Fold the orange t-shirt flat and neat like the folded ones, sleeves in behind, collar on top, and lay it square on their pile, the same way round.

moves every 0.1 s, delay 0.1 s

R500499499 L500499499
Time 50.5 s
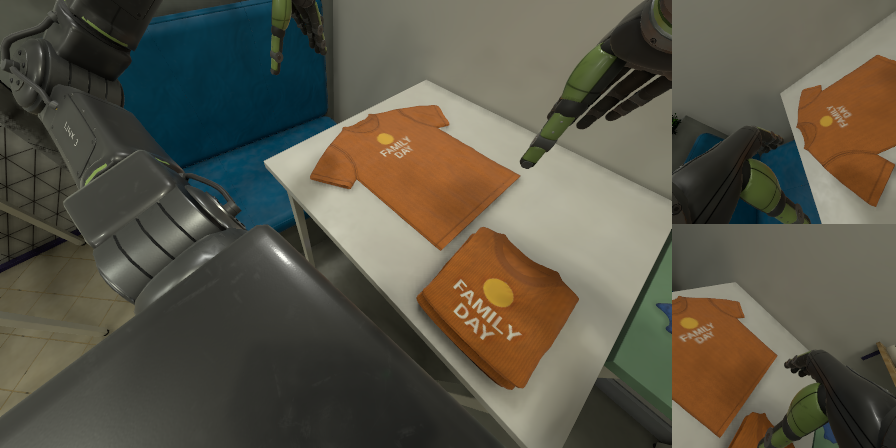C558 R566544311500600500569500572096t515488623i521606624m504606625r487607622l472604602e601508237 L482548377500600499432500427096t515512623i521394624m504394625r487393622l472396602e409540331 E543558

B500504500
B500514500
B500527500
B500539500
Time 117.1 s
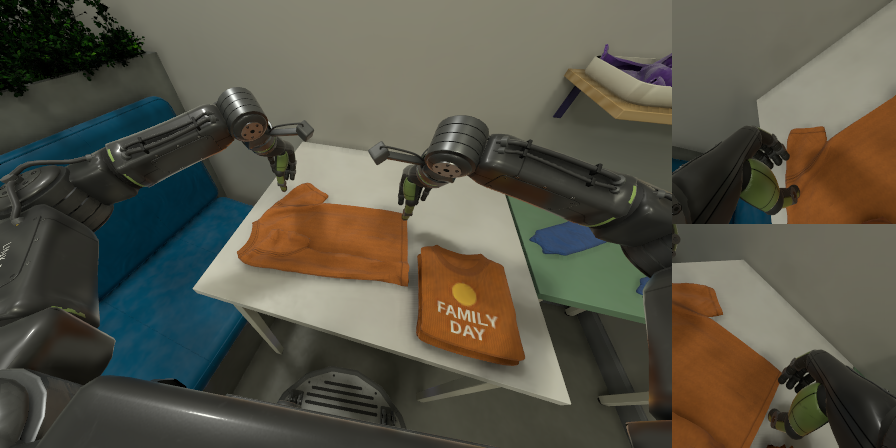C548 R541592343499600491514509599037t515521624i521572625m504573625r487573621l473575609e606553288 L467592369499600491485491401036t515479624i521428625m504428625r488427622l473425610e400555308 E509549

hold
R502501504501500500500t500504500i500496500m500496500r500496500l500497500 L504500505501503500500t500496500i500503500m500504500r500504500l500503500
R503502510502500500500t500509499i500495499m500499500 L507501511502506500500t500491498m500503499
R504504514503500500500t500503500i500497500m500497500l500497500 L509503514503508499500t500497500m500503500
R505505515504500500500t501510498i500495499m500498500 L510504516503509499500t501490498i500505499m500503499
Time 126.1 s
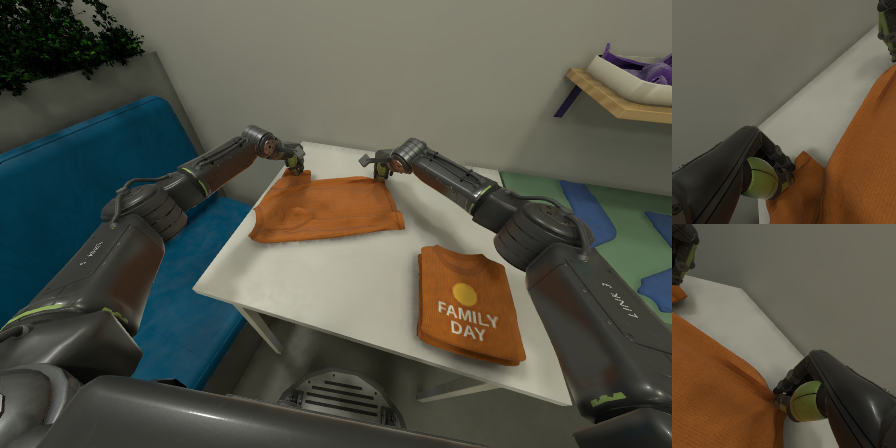C548 R536616402498598521489479597000t514541624i521552626m502548625r487546622l473548609e577567302 L467616413507599516464517408000t514461625i522449626m502452625r488453622l472451609e419569315 E509549

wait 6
R501498498
hold
hold
hold
R501498498e500497500 L500494497501499500500
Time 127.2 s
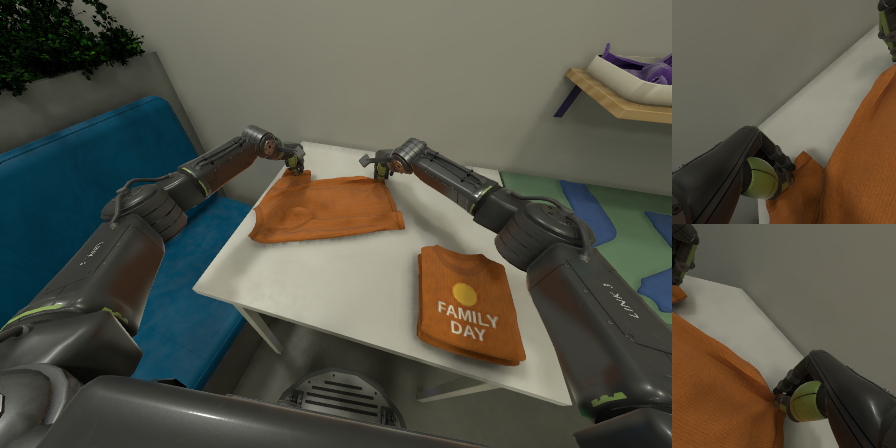C548 R536616402498598521489479597000t514541624i521552626m502548625r487546622l473548609e577567302 L467616413507599516464517408000t514461625i522449626m502452625r488453622l472451609e419569315 E509549

R501496497e501496500 L501490495502498500500
R501495497501500501500e503498499 L501488493502497499500
R500495497502500501500 L502487492502496499500
R500495496502500500500 L501486491502496500500e492495498
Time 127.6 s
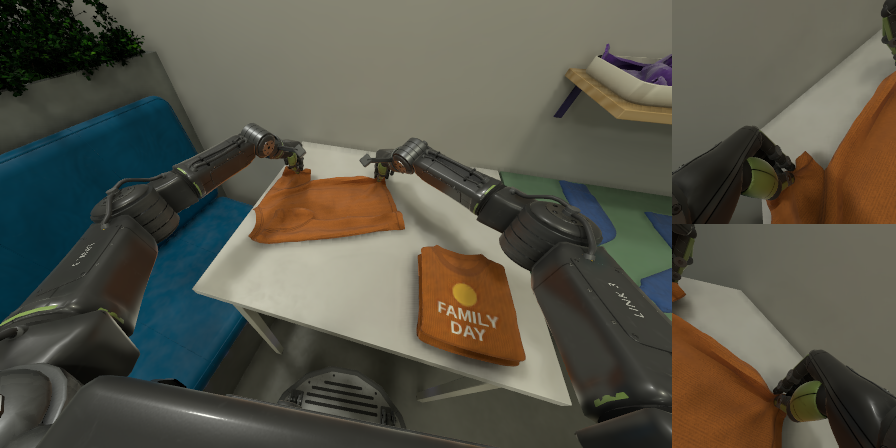C548 R536615402497598522489478597000t514541624i521552626m502548625r487546622l473548609e579565301 L467612411507598519468520407000t514461625i522449626m502452625r488453622l472451609e417568314 E509549

R501494496502500500500 L502486490502496500500e491493497
R502495495502500500500 L501486489502495499500
R501495494502500500500 L502486487502494499500
R501495494502500501500 L502486486503494499500
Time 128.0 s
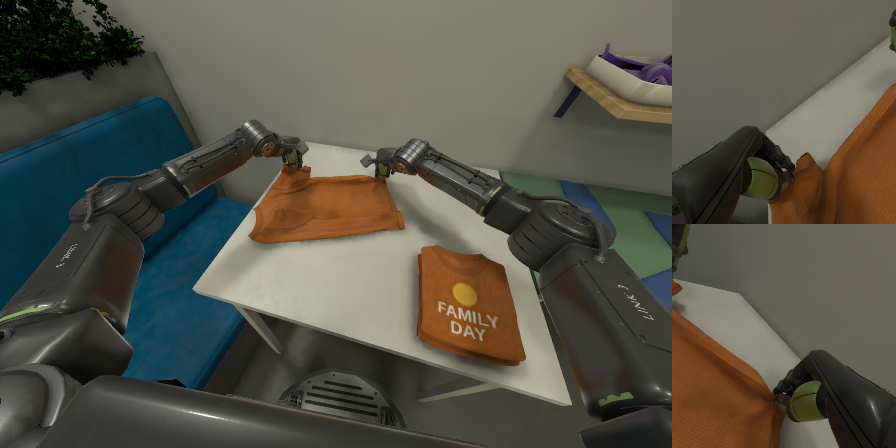C548 R536613400497597525489475596000t514541624i521552626m502548625r487546622l473548609e582565300 L467606407506597522475523406000t514461625i522449626m502452625r488453622l472451609e412566313 E509549

R501495494503500501500 L503487485503494499500
R501495494503499500500 L503488484502493500500
R501494493503500500500 L503488482502493500500
R502494492503500501500 L503488480503492500500
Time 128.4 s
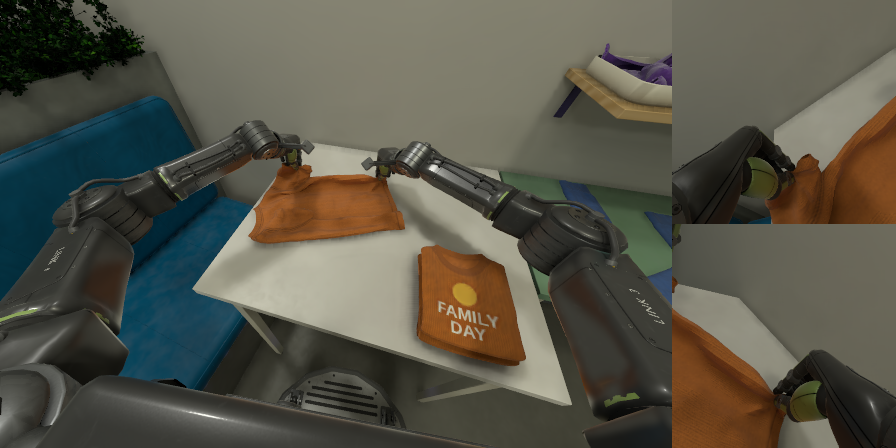C548 R537611398497596529489471595000t514541624i521552626m502548625r487546622l473548609e585566299 L468601401504596527485527405000t514461624i522449626m502452625r488453622l472451609e408566311 E509549

R501495491503500501500 L503488477503492500500
R502496491503500500500 L503490476503492500500
R502497491503500500500 L504492476503491500500
R502498491503500501500 L504496477503491500500e500500500
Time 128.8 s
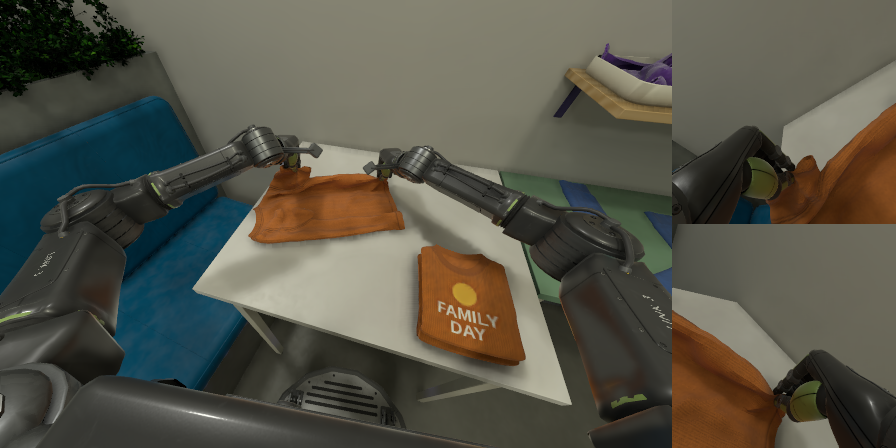C548 R537609395496594533489467594000t514541624i521552626m502548625r487546622l473548609e590567297 L469597392501595532497532405000t514461624i522449626m502452625r488453622l472451609e405566309 E509549

R501499491504500501500 L504498477503491500500
R502500491504500500500 L504501477503491500500
R502501491503500500500 L504505476503491501500
R502501491503500500500 L503506477503492501500
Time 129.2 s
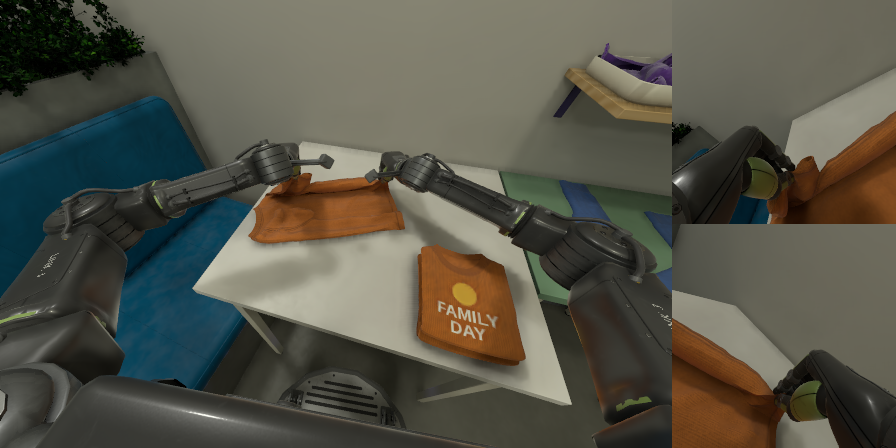C548 R537609392496592538489462592000t514542624i521552626m502548625r487546622l473548609e594569294 L471597382496593537510537408000t514461624i522449626m502452625r488453622l472451609e405568308 E509549

R501501492503500500500 L504507478503492501500
R501502492503500501500 L503508479503492501500
R502502492503500501500 L503509480502492500500
R502503492503500500500 L503509483502493500500
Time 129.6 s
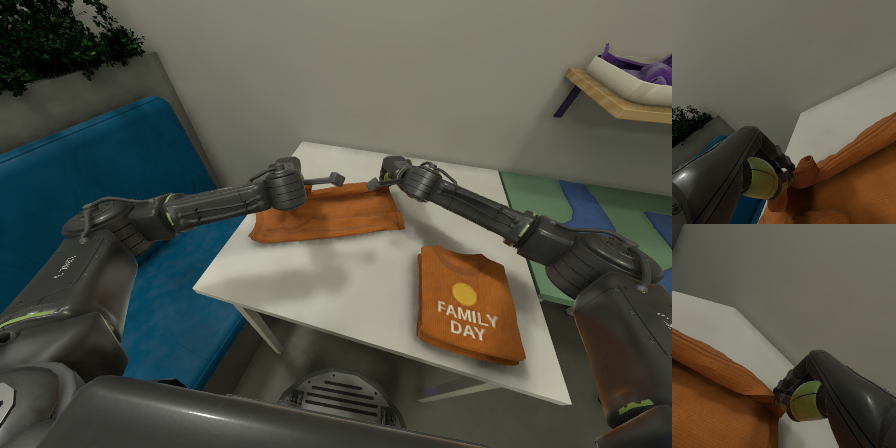C548 R538610389495590542490457590000t514542624i521552626m502548625r487546622l473548609e596572292 L472600373491591540521542411000t514461624i522449626m502452625r488453622l472451609e407572309 E509549

R501503493503500500500 L502509484502494501500
R501503494 L502509485502494501500
R501503494502500501500e503503497 L502509486501494501500e509506503
R500503494503500500500 L501509488501495501500e508505502
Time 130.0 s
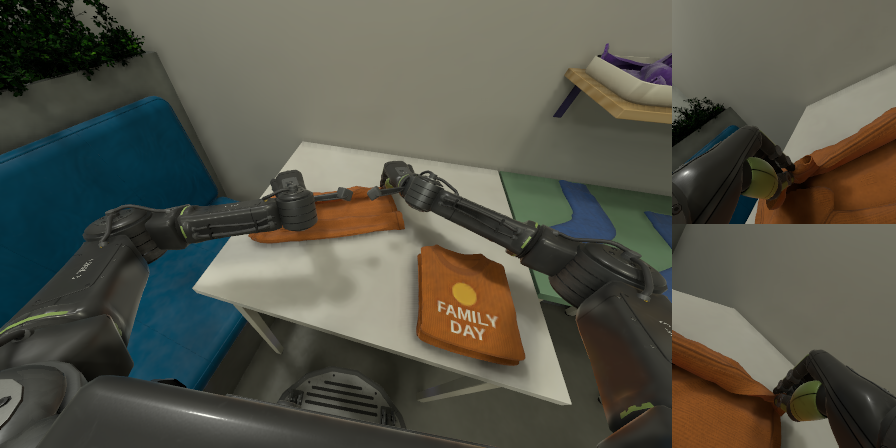C548 R538612386495589546490454588000t514542624i521552626m502548625r487546622l473548609e598575289 L473605366486590542529544415000t514461624i522449626m502452625r488453622l472451609e411577309 E509549

R500503494502500500500 L501509489501495501500e507507501
R501503495501500500500 L501509489501495500500e507508500
R501503496501500500500 L501509490501496500500
R501502497502500500500 L501508492501497501500
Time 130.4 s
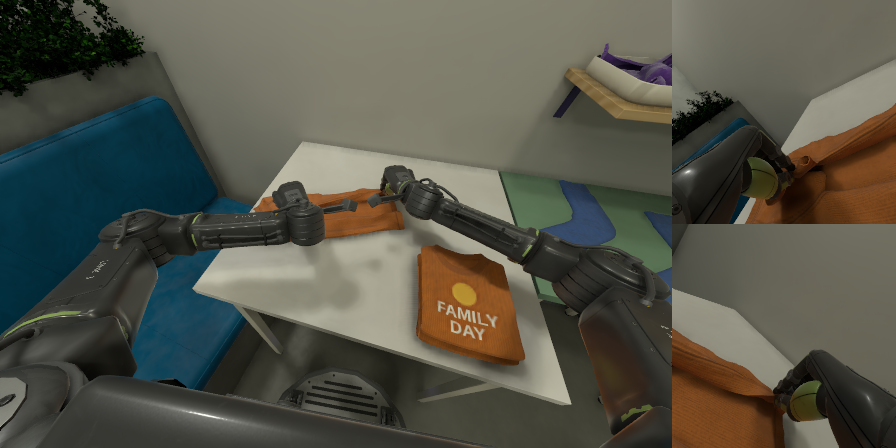C548 R538614384495588548490452587000t514542624i521552626m502548625r487546622l473548609e600577288 L473609361482589543535546418000t514461624i522449626m502452625r488453622l472451609e414580310 E509549

R500502497 L500507493500497501500
L500503496
L500500498
R500499499
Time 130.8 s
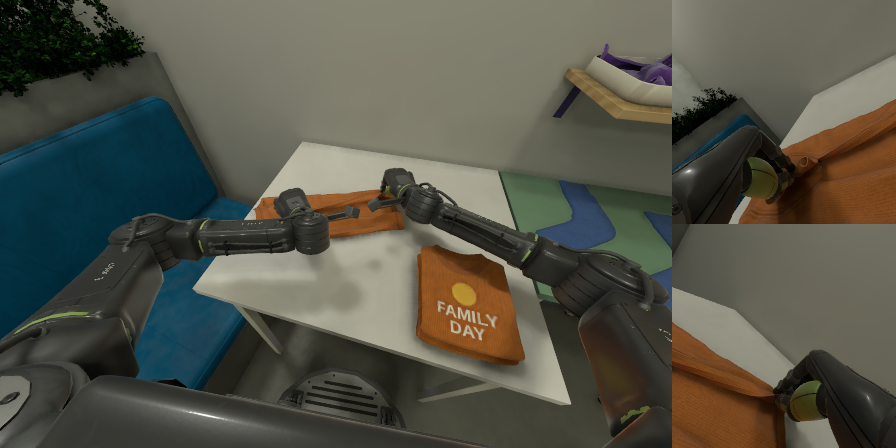C548 R538615384495587549490450586000t514542624i521552626m502548625r487546622l473548609e600579287 L473612359480588542537547420000t514461624i522449626m502452625r488453622l472451609e416582309 E509549

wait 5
R499498500 L500499499501500500500
hold
hold
hold
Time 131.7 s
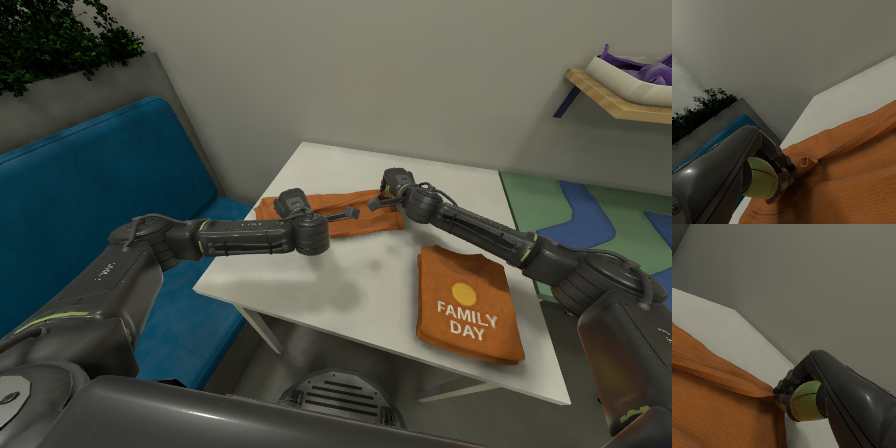C548 R538615384494587549490450586000t514542624i521552626m502548625r487546622l473548609e600579287 L473612359480588543537547420000t514461624i522449626m502452625r488453622l472451609e415582309 E509549

R500499499497500500500t505532483i497479490m503492495r500502500l499502500 L500499500497501499500t505467484i497520491m503507496r500498500l500499501
R500499499494500500500t503516493i499495498m502500498r500508500l500506500 L500499500495501497500t503483492i498506497m502499498r499493500l498493501
R500499500491500499500t501496499i499507499m500511500r499514500l498515501 L499498500494501497500t501502499i499494499m501489500r499483502l500487501
R499499500490500499500t500488500i499511499m500515500r500511500l500516501 L499499500492502497500t501510500i499493498m500486500r500488500l501487500
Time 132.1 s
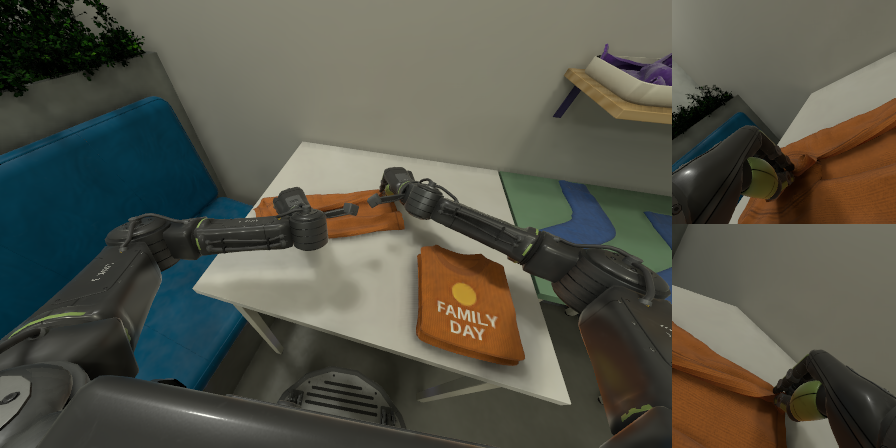C548 R538615384495590544490456589000t515543624i522554627m504550625r487551622l473552609e600577288 L473612359483591538537542417000t514459624i521447626m504449625r487449622l471447610e415582309 E509549

R499498500489500499500t499485501i499511498m501514500r501508500l500510500 L499499501491502496500t501513501i500488499m500487500l501491500
R499499500488500498500i500508499m501508500r501506500l501505499 L499499501491501496500i500490500m500493500r501496499l501495499
R500499501488499498500t500496500i500502500m500502500 L499499500491501496500t500503500i500495500m500499500
R500499501489499499500m500499500 L500498500492502497500i500500501
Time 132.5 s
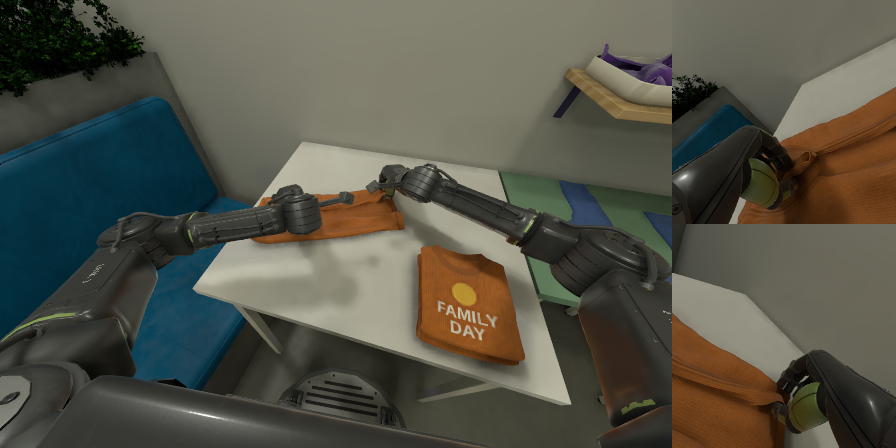C548 R538615384497596529489470595020t515530624i521565625m504564625r488561622l472565610e597570292 L473612359488595527537530412020t515470624i521436625m504435625r487439622l472436610e413581309 E509549

R499498500491500499500t500501500 L500498500493502497500i500502500l500499500
R500499499492500499500 L499499500495501498500
R500498499 L499499500497500499500
hold
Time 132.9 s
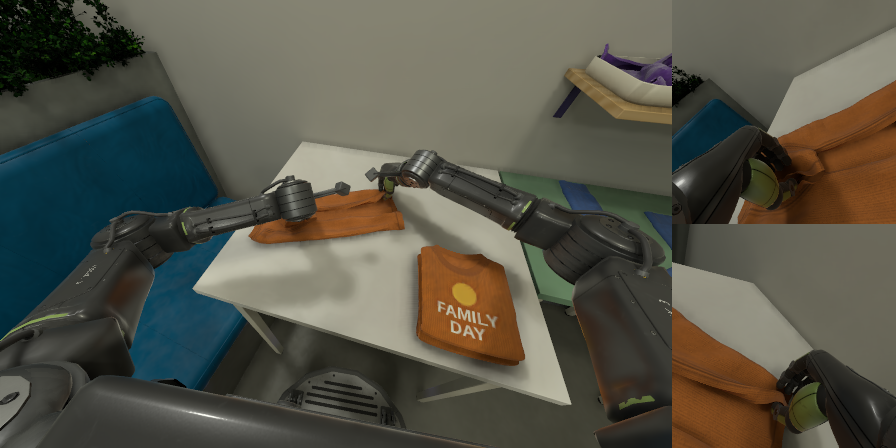C548 R538616383498599515488485598019t515530624i521564625m504564625r488564622l472566609e593566295 L473612359493598517536518409019t515470624i521437625m504436625r488436622l472434609e412580308 E509549

hold
hold
R501499497498500500500 L501499497499501499500e499497501
R501499495497500499500e499495502 L502499495498502499500
R501498494496500499500e499493502 L502499493497502499500
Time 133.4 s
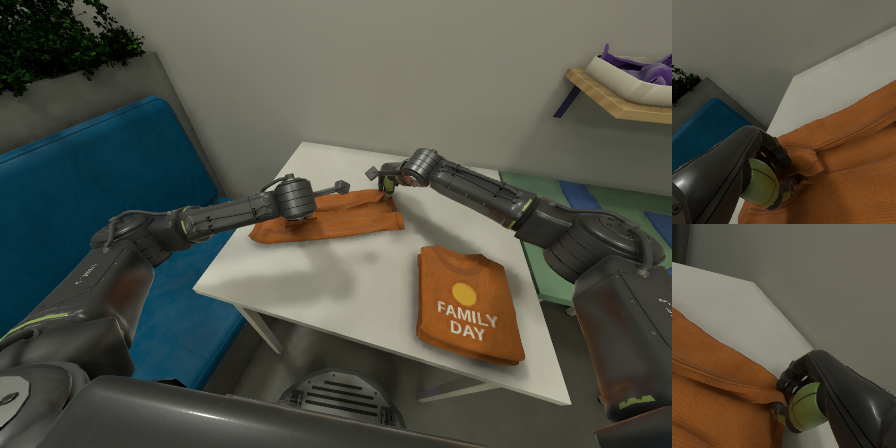C548 R538615383498599512488487598019t515530624i521564625m504564625r488564622l472566609e593566295 L473612359494599515536516408018t515470624i521437625m504436625r488436622l472434609e411579308 E509549

R500498493496500500500 L502499492496502499500
R501499491496500500500 L502499491496502499500
R502499491496500499500 L503499491496502498500
R501499491496500500500 L503499491496502498500
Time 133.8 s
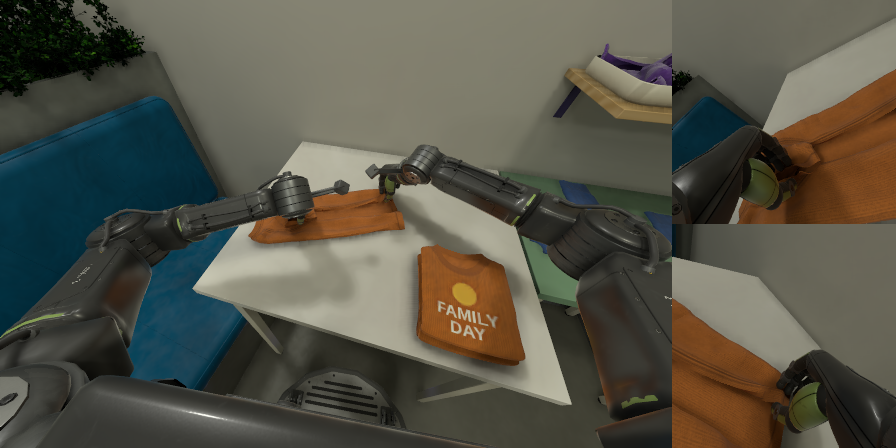C548 R539615380499600507488493599019t515530624i521564625m504564625r488564622l472566609e594564295 L474612356496599510533511406018t515470624i521437625m504436625r488436622l472434609e411579308 E509549

R501498491497500500500 L503498490496503499500
R501497490498500500500 L504497489496503499500
R501496490 L504497489496502499500
R501495490498500500500 L504496490496503499500
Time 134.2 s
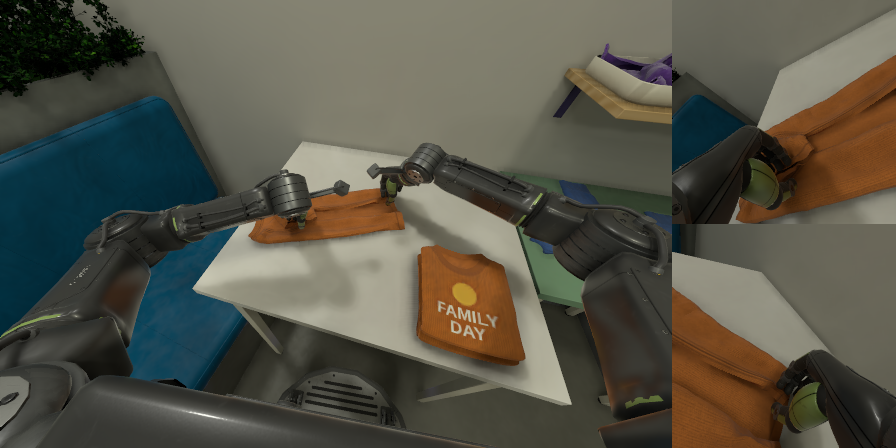C548 R539615376500600502488498599019t515530624i521564625m504564625r488564622l472566609e595563295 L475612352499600504530504405018t515470624i521437625m504436625r488436622l472434609e410579308 E509549

R502494490498500499500 L503494490497504499500
R502491490498500499500 L502491490497507499500
R502487491497500500500 L502488491497509500500
R503483491497500500500 L502484492498511500500
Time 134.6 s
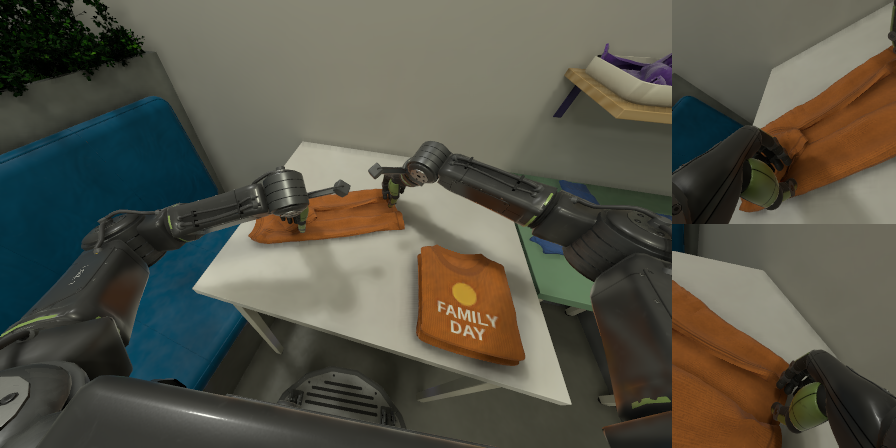C548 R540613372500600499488501599019t515530624i521564625m504564625r488564622l472566609e597562294 L477610347500600499523499403018t515470624i521437625m504436625r488436622l472434609e409578308 E509549

R504481491498500500500 L502481493498512500500
R504480490498500500500 L502480495498513500500
R504480490498500499500 L502481498498513500500
R505481491498500499500e504488498 L503481501498512500500
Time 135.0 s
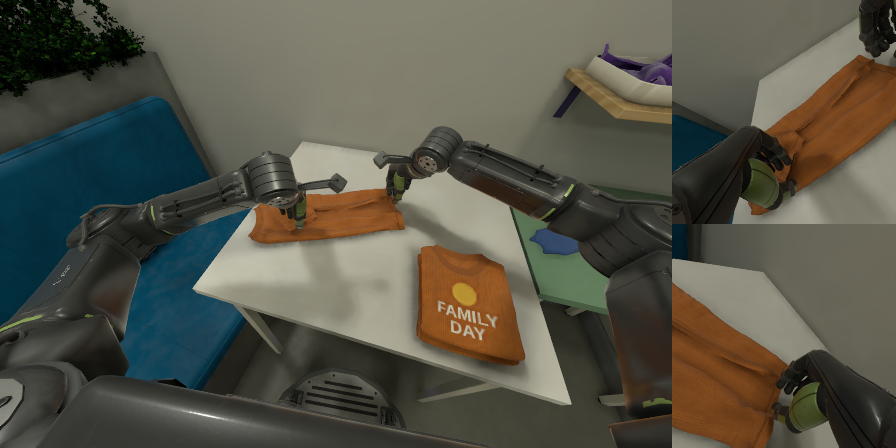C548 R542605368500600495489505599019t515530624i521564625m504564625r488564622l472566609e600558293 L478602345500600495505495400018t515470624i521437625m504436625r488436622l472434609e407574308 E509549

R506481491498500500500e506486497 L503481503499511500500
R507481491e506489496 L503481505499510500500e498490503
R507483491498500500500 L503482505498510500500e500488503
R506481493 L503482506499509500500e502488503
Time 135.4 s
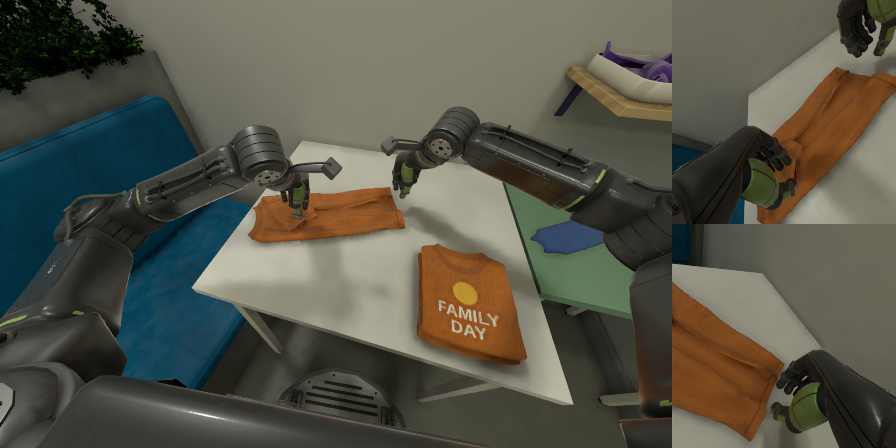C548 R544597364501600493489507599019t515530624i521564625m504564625r488564622l472566609e603552291 L479594346499600492488492401018t515470624i521437625m504436625r488436622l472434609e406569309 E509549

R505487493499499500500 L503488505499508500500
R503491496 L502491503500505500500
hold
R500499499
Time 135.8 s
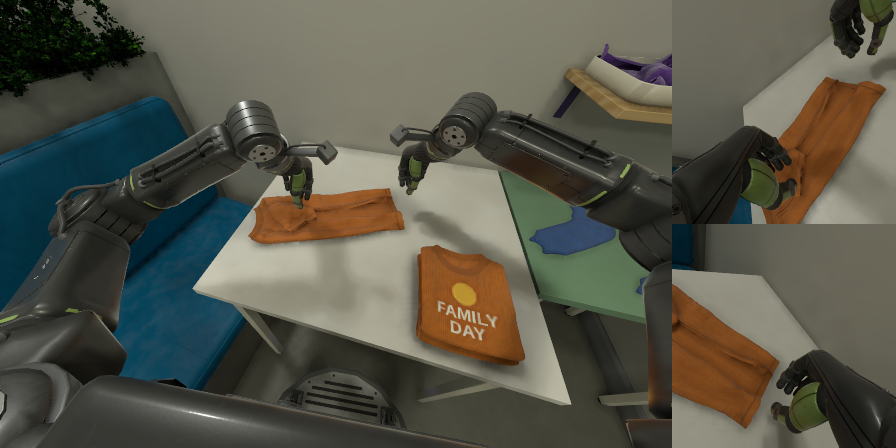C548 R546592362501600492488508599019t515530624i521564625m504564625r488564622l472566609e604550290 L480589349498600491477491403018t515470624i521437625m504436625r488436622l472434609e406566310 E509549

hold
B501500500
B508502500
B520504500
B529506500
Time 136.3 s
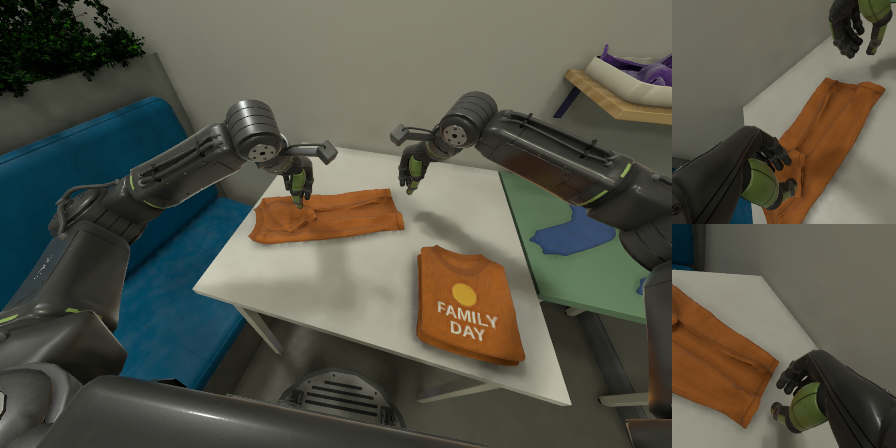C548 R546591363501600492488508599019t515530624i521564625m504564625r488564622l472566609e604550291 L480589349498600492477492403018t515470624i521437625m504436625r488436622l472434609e406567311 E509549

B530506500
B520504500
hold
L500494491
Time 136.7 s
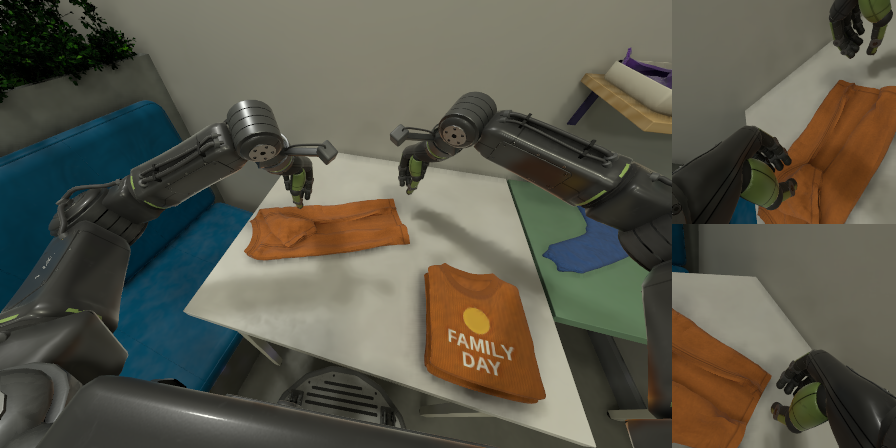C549 R546592362501600491488509599019t515530624i521564625m504564625r488564622l472566609e604550289 L480590348498600491477491403018t515470624i521437625m504436625r488436622l472434609e406566309 E509549

R501494492
hold
hold
hold
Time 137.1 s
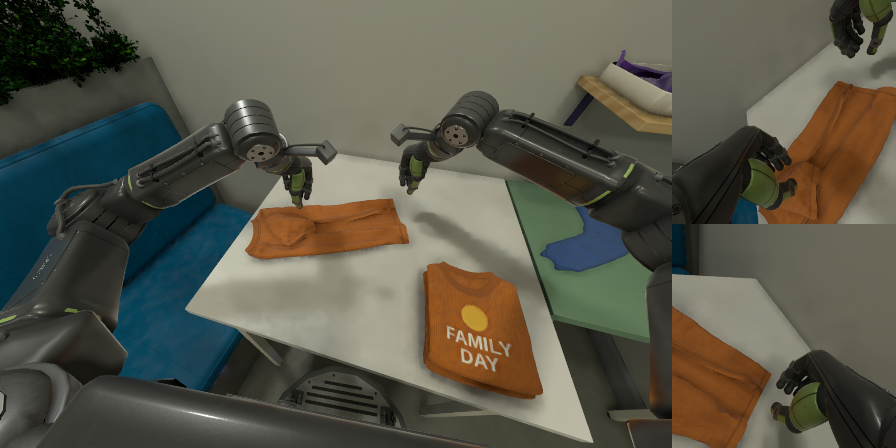C548 R546591362501600492488508599019t515530624i521564625m504564625r488564622l472566609e605550291 L480588349498600492477492403018t515470624i521437625m504436625r488436622l472434609e406566311 E509549

hold
hold
hold
hold
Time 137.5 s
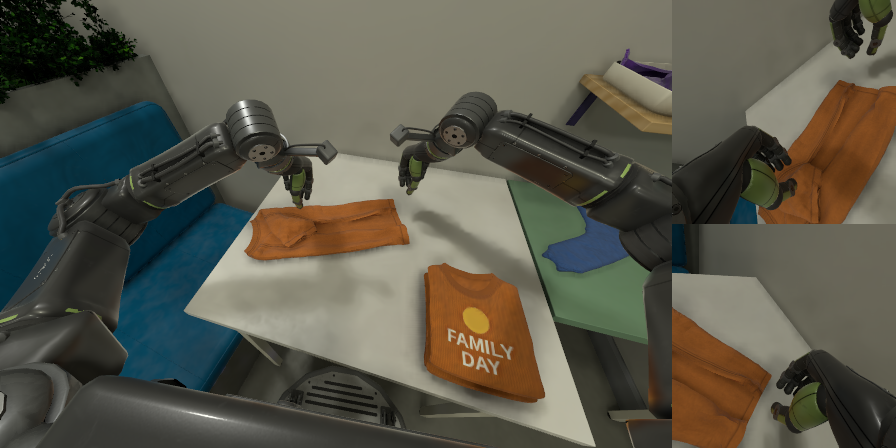C548 R546592362501600491488509599019t515530624i521564625m504564625r488564622l472566609e604550289 L480589348498600491477491403018t515470624i521437625m504436625r488436622l472434609e406566310 E509549

R501500495501499500500t500491500i500509500m500509500r500509500l500509500 L508500504t500509500i500490500m500491500r500491500l500491500
R501501489503498500500 L516500507499499500500
R502502485504498500500 L521500509
R502503484504497501500 L523500510499499501500
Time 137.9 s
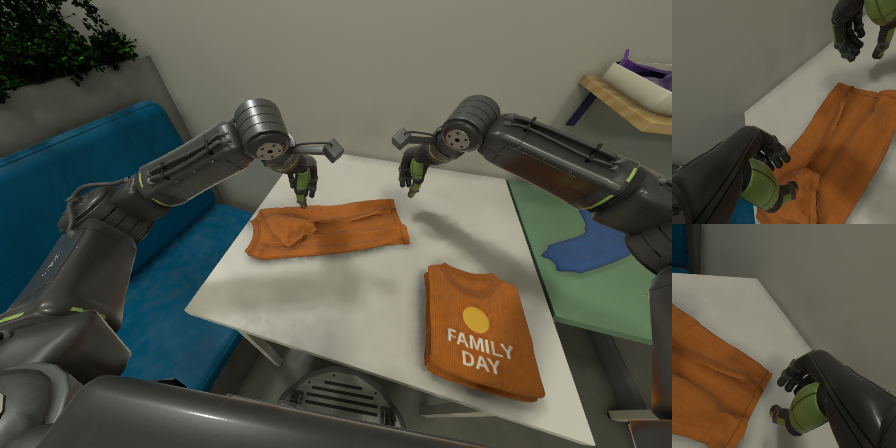C548 R546592360501600493487507599031t515524624i521570625m504570625r488571622l472573609e607551288 L483589350498600491477490403031t515476624i521430625m504430625r488430622l472428609e410567312 E509549

R501503483504497501500 L526502511499498501500
R501504483505497501500 L527502512499498500500
R501505483505496501500 L528503513499498500500
R500505483504496501500 L529505514499498500500
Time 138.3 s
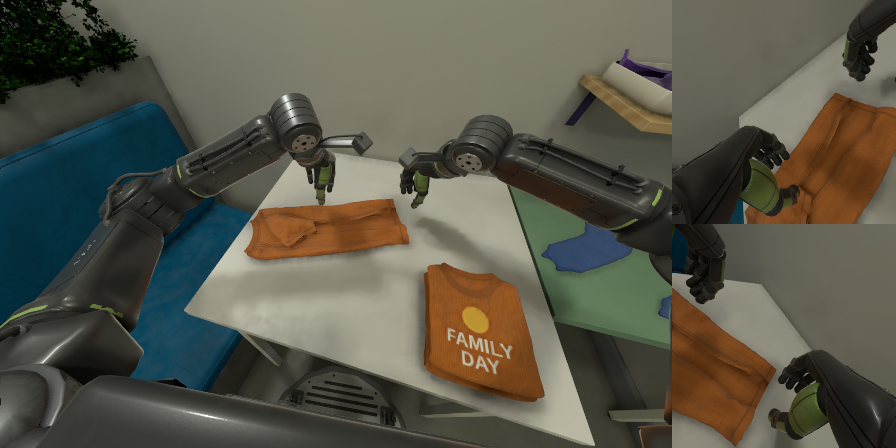C548 R547594353500600500482500598036t515521624i521573625m504572625r488573622l472575609e612553282 L494590356497599489480488403037t515479624i521427625m504428625r488427622l472425609e421566317 E509549

R500506484504496501500 L530505514499498500500
R499506486504496501500 L530506514499497500500
R499507487504497501500 L530507514500497499500
R499508489504497501500 L530507515501497499500
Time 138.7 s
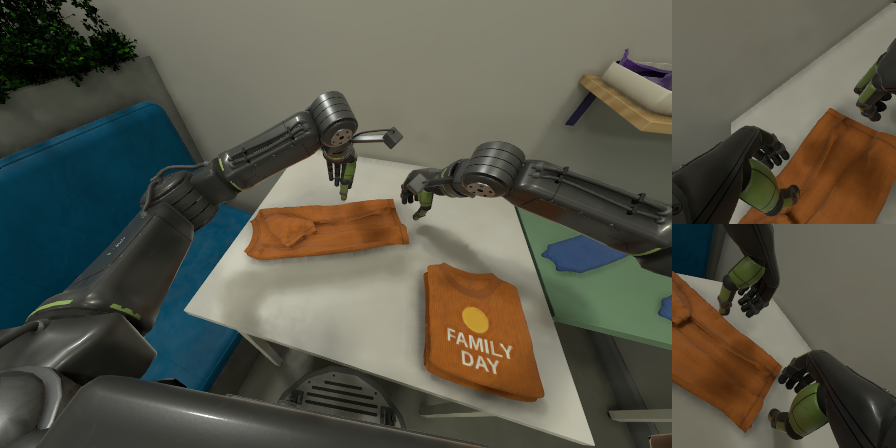C548 R547597347498600507476493597036t515521624i521573625m504572625r488573622l472575609e617556277 L507593362497599486483486402037t515479624i521427625m504428625r488427622l472425609e435566321 E509549

R497508491504496500500 L530508515500497500500
R494508492503496500500 L531510515500497500500
R492509492503497501500 L531513516501496499500
R491510493503497501500 L530514516501496499500
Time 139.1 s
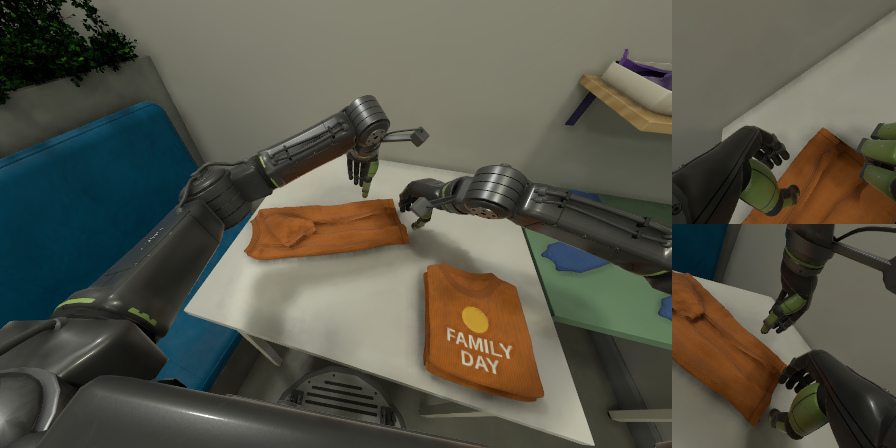C548 R545601343497599513471487595036t515521624i521573625m504572625r488573622l472575609e619559273 L521597369498599485488485402037t515479624i521427625m504428625r488427622l472425609e451565321 E509549

R491509495502497501500e500504499 L526514513501496500500e533495495
R491509495502498501500 L521514510501497500500e529492496
R493508497 L514512506e519493497
R495509498 L508511503500499499500e511495498
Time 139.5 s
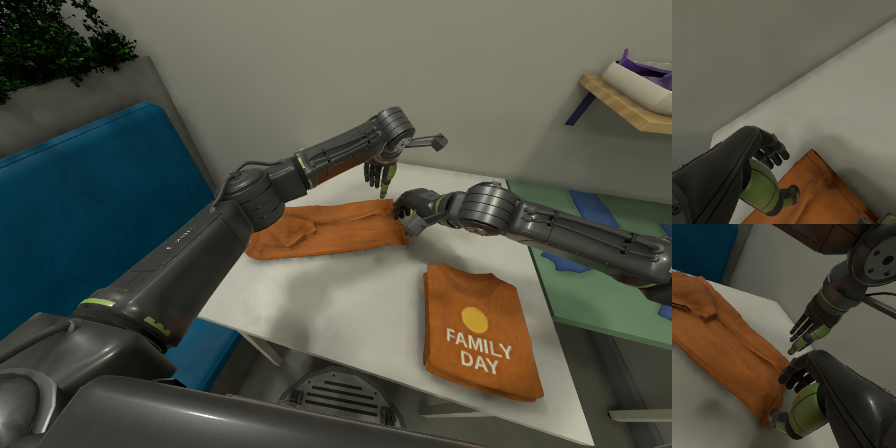C548 R542605341494599516468483593036t515521624i521573625m504572625r488573622l472575609e619562272 L532604375498599486493486401037t515479624i521427625m504428625r488427622l472425609e465563319 E509549

R497508499 L505509501e507495499
R498507499 L503509499e504499499
R499506499 L501507499e502501499
R499505499 L500506499e503499500
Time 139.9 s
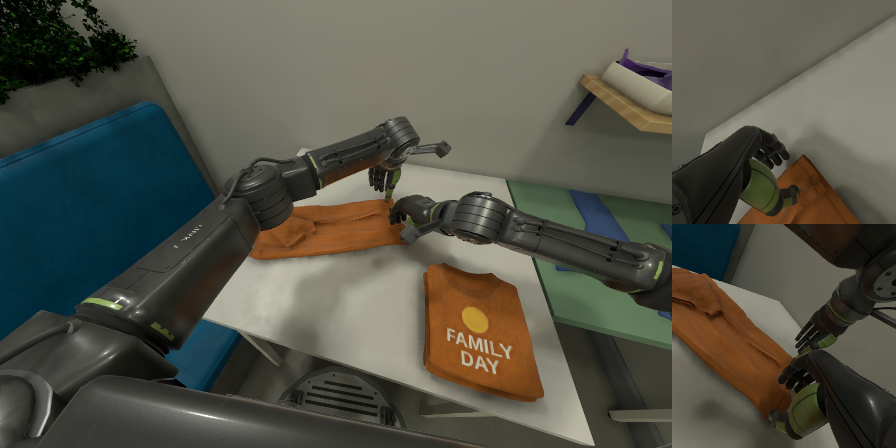C548 R541609341494598516468483593036t515521624i521573625m504572625r488573622l472575609e618564273 L536609377499599486494486401037t515479624i521427625m504428625r488427622l472425609e469561319 E509549

R498502500
R498500500
L498499499
hold
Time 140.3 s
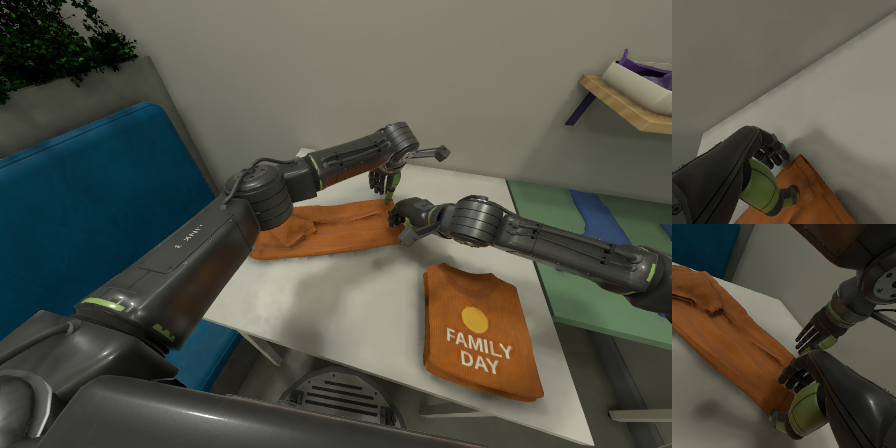C548 R540611341494598516468483593036t515521624i521573625m504572625r488573622l472575609e618565273 L536611377499599486494486401037t515479624i521427625m504428625r488427622l472425609e469561319 E509549

hold
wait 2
L498498500
hold
hold
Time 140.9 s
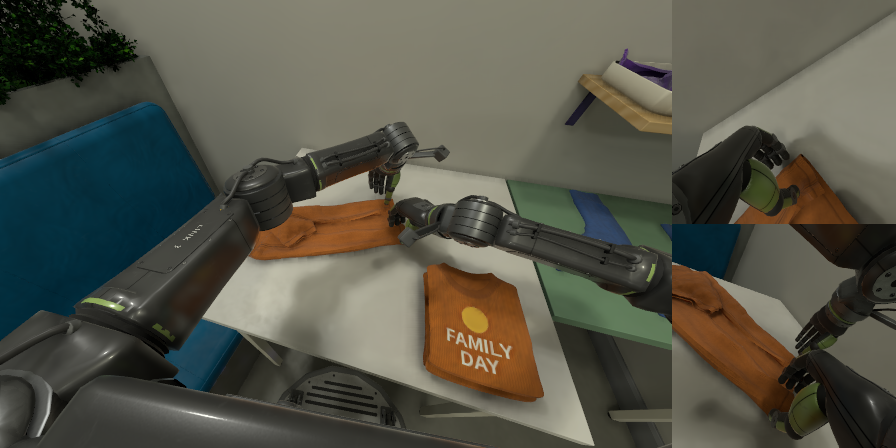C548 R540611341494598516468483593036t515521624i521573625m504572625r488573622l472575609e618565273 L536611377499599486494486401037t515479624i521427625m504428625r488427622l472425609e468561319 E509549

L499499499
hold
R498500499 L499500499501500500500
R498503499499500499500 L499503498502499500500
R498505500498501499500 L499505498502498500500e499499500
R498507500497502499500 L500507499502498500500e501496500
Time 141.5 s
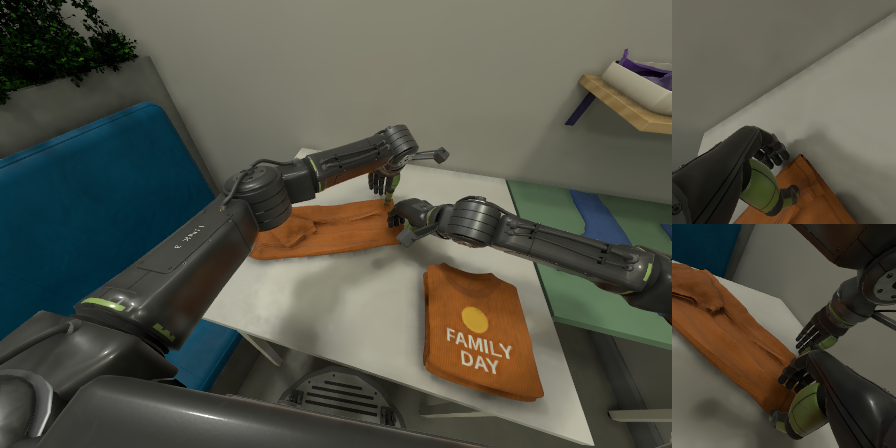C548 R540612341495599515468484593036t515521624i521573625m504572625r488573622l472575609e618566273 L536612377499599488495488401037t515479624i521427625m504428625r488427622l472425609e468562319 E509549

R498508499496502499500 L500507499503497500500
R498509500496502499500 L500508498504497500500
R498508500496502499500 L500508498503498500500
R498508499497502498500 L500507499503498499500
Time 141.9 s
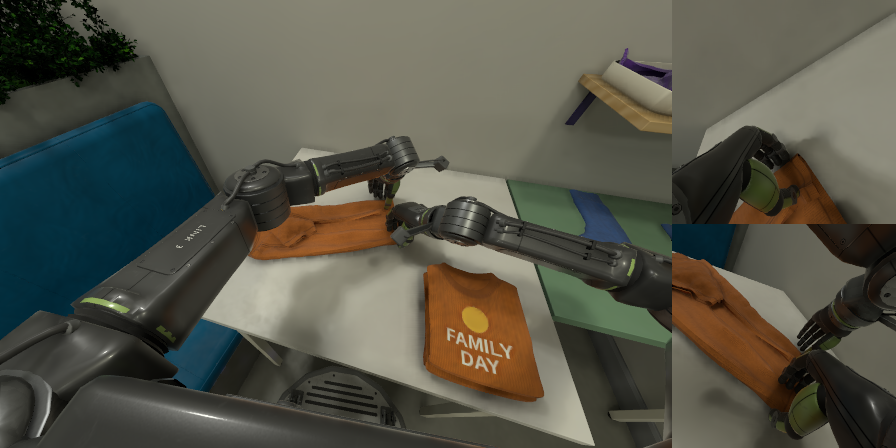C548 R540616341496599510470490595036t515521624i521573625m504572625r488573622l472575609e616567275 L537616377499600492499492400037t515479624i521427625m504428625r488427622l472425609e468561319 E509549

R499507500497502498500 L500507498503497499500
R498506500497502499500 L499506498503497500500
R498504499 L500504499
hold
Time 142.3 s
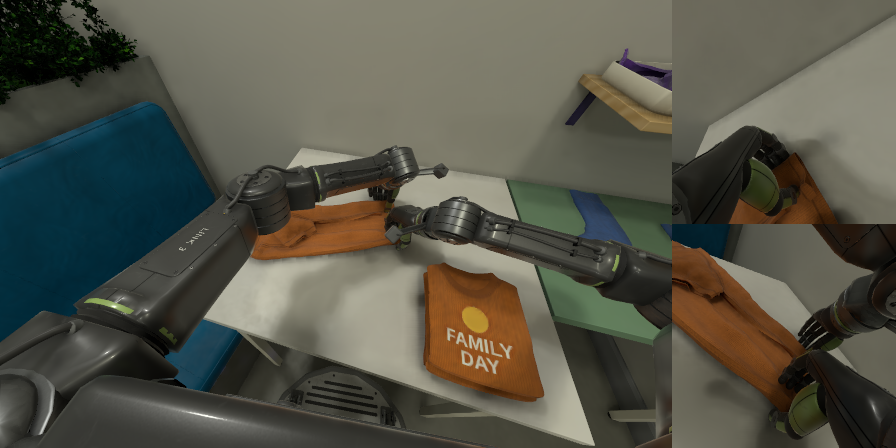C548 R539619341499600506473494596036t515521624i521572625m504573625r488573622l472575609e614568277 L537619377500600497503497400036t514479624i521427625m504428625r488427622l472425609e468564319 E509549

Lt501500501
hold
Ri500500501
Rt500505500i500496500m500496500r500495500l500495500 L499502499t501495500i500504500m500505500r500506500l500505500
Ri500496500
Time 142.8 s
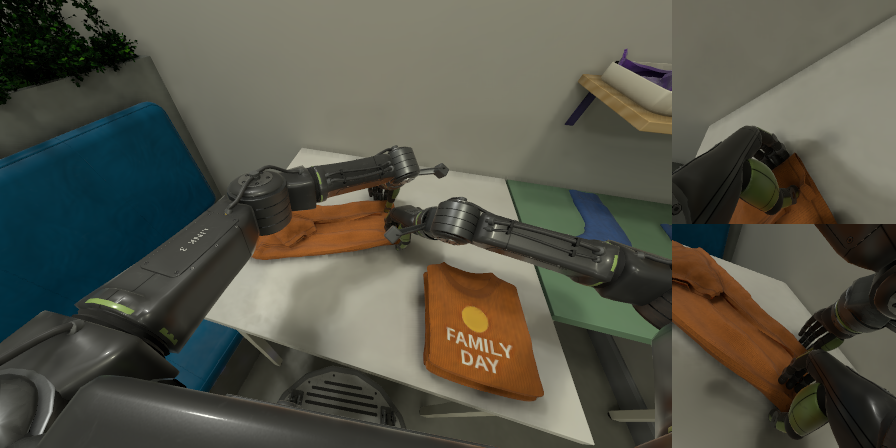C548 R539619341499600506473494596036t515521624i521572625m504573625r488573622l472575609e614568278 L537619377500600496503496400036t514479624i521427625m504428625r488427622l472425609e469564319 E509549

Ri500495500m500496500r500495500l500495500 Lt501494500m500505500r500506500l500505500
R500502499t500504500i500495500m500496500r500495500l500495500 Li500504500m500505500r500506500l500505500
Rr500495500l500495500 Lt501494500m500505500r500506500l500505500
Rt500503500i500494500m500496501r500495500l500495500 Lt501499499i500504500m500505500r500506500l500505500
